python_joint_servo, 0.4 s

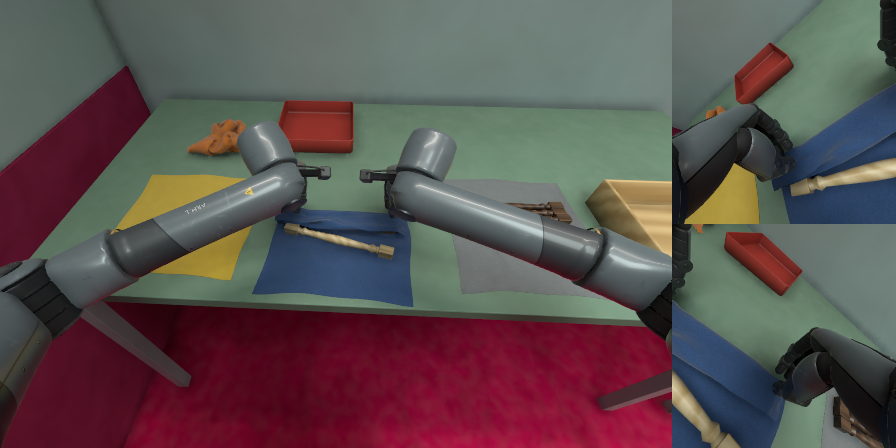R joints 48 51 -56 110 37 -78 68, 605 -122 49, -7 1 -100, 100 -5 -7, 10, tips 17 33 123, 25 60 125, 6 61 125, -14 60 121. L joints 47 42 -53 105 35 -80 61, 615 85 51, -7 0 -100, -100 4 7, 11, tips 17 -34 124, 25 -61 125, 6 -61 125, -14 -59 121. Torso joints 583. Base. Head 0 49. Camera 129 0 536, 66 0 -75, 0 -100 0
right.servo_j([0.835, 0.884, -0.984, 1.919, 0.643, -1.361, 1.193])
right.gripper.move(0.010)
right.move_thumb(0.017, 0.033, 0.123)
right.move_index(0.025, 0.060, 0.125)
right.move_middle(0.006, 0.061, 0.125)
right.move_ring(-0.014, 0.060, 0.121)
left.servo_j([0.823, 0.732, -0.919, 1.830, 0.605, -1.393, 1.065])
left.gripper.move(0.011)
left.move_thumb(0.017, -0.034, 0.124)
left.move_index(0.025, -0.061, 0.125)
left.move_middle(0.006, -0.061, 0.125)
left.move_ring(-0.014, -0.059, 0.121)
torso.move(0.583)
base.move(0.000, 0.000, 0.000)
head.move(0.002, 0.849)

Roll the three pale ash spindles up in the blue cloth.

right.servo_j([0.860, 0.895, -0.953, 1.940, 0.683, -1.401, 1.181])
right.move_index(0.024, 0.059, 0.125)
right.move_middle(0.006, 0.059, 0.125)
right.move_ring(-0.013, 0.060, 0.121)
left.servo_j([0.849, 0.738, -0.890, 1.850, 0.640, -1.436, 1.056])
left.gripper.move(0.010)
left.move_index(0.025, -0.060, 0.124)
left.move_middle(0.006, -0.060, 0.125)
head.move(0.003, 0.848)
